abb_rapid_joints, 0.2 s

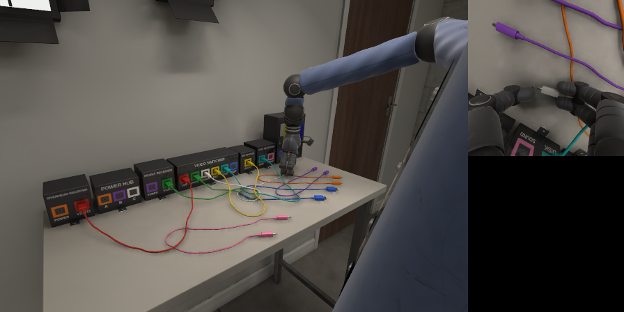R joints 112 58 -128 97 -70 3 8, 763 -541 5, 6 -8 -99, -48 87 -10, 34, tips 0 -29 159, 15 27 160, -15 27 160. Torso joints 659. Base. Camera 82 250 423, 77 -55 -33, -58 -81 0
MoveAbsJ [112.4,57.7,-128.4,97.1,-69.7,3.0,8.4], vmax, fine, tool0;
g_MoveTo 33.8;
Set_thumb [0.0,-29.0,158.6];
Set_index [15.2,27.1,160.0];
Set_middle [-15.2,27.5,160.1];
Set_torso [659.0];
Set_base [0.0,0.0,0.0];

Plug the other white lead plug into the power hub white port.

MoveAbsJ [113.4,58.9,-128.2,98.2,-70.9,2.9,8.6], vmax, fine, tool0;
g_MoveTo 23.5;
Set_thumb [0.0,-23.0,158.6];
Set_index [15.2,22.1,160.0];
Set_middle [-15.2,22.5,160.1];
